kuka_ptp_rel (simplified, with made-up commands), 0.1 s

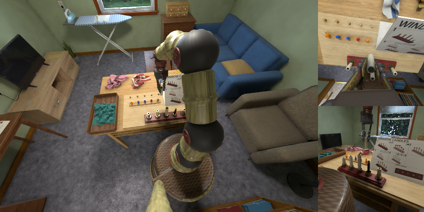R joints 13 8 28 92 -1 61 -3, 530 -113 264, -14 2 -99, -16 -99 0, 23. Torso joints 249. Camera 38 160 925, 46 -24 -86, -45 -89 0

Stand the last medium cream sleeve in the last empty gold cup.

PTP_REL {A1 1.80, A2 -2.24, A3 0.63, A4 2.54, A5 -0.07, A6 -0.93, A7 -0.14}
GRIP(13.0)
